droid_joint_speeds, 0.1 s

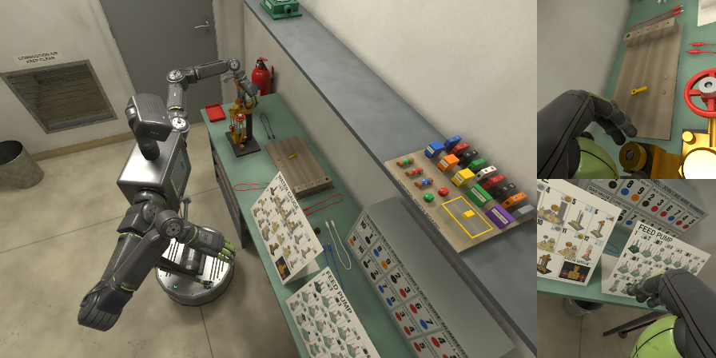R joints 32 96 13 137 -80 91 -132, 303 -314 1206, -1 0 -100, 100 1 -1, 96, tips 15 -12 123, 21 106 124, 4 106 125, -13 107 122, -28 104 102. L joints 68 107 -62 85 123 -73 -50, 321 588 1107, -1 0 -100, -89 46 1, 36, tips 15 -21 124, 24 -72 125, 6 -72 125, -10 -40 65, -22 -40 58. Torso joints 469. Base. Camera 469 -683 2114, 0 60 -80, 100 6 4

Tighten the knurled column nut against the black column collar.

[0.02, -0.03, -0.01, 0.00, -0.01, 0.03, 0.00, 0.00, 0.000, 0.000, 0.000, 0.000, 0.000, 0.000, 0.000, 0.000, 0.000, 0.000, 0.000, 0.000, 0.000, 0.000, 0.000, -0.28, 0.44, 0.05, 0.76, -0.67, 0.90, 1.80, 0.63, 0.000, 0.000, 0.000, 0.000, 0.000, 0.000, 0.000, 0.000, 0.000, 0.000, 0.000, 0.000, 0.000, 0.000, 0.000, 0.001, 0.000, 0.000, 0.00]
